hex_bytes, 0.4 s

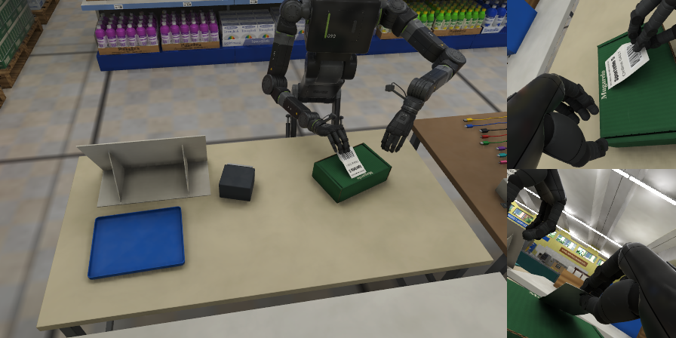R 377 929 1042, 43 47 -77, 23 -88 -41, 0, tips 16 40 124, 22 50 126, 4 52 125, -12 46 121, -27 49 109. L 532 895 1042, 0 100 0, 64 0 77, 33, tips 15 -23 125, 21 -71 125, 5 -70 125, -13 -72 122, -27 -73 109. Base. Camera 1843, 2 71 71, 100 -2 0

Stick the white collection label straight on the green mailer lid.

80B81B7EC80C766850FFF800800800800800800800800800800800800800800800800800800800800800AA1800800800800800800800800800800800800800800800800800800
